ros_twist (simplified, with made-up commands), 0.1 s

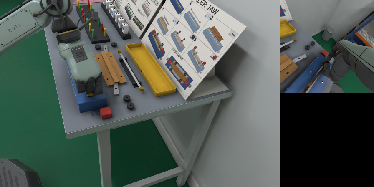R 546 -164 869, 3 14 -99, 5 -99 -14, 1, tips 23 41 129, 25 69 131, 8 54 76, -14 52 67. Base. Camera 375 -690 1361, 42 60 -68, 86 -51 7

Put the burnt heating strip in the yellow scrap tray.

twist: {linear: {x: 0.117, y: -0.004, z: 0.037}, angular: {x: 0.03, y: -0.27, z: 0.09}}
gripper: {position: 0.000}
thumb: {thumb_x: 0.000, thumb_y: 0.000, thumb_z: 0.000}
index: {index_x: 0.000, index_y: 0.000, index_z: 0.000}
middle: {middle_x: 0.000, middle_y: 0.000, middle_z: 0.000}
ring: {ring_x: 0.000, ring_y: 0.000, ring_z: 0.000}
cmd_vel: {linear: {x: 0.000, y: 0.000}, angular: {z: 0.00}}
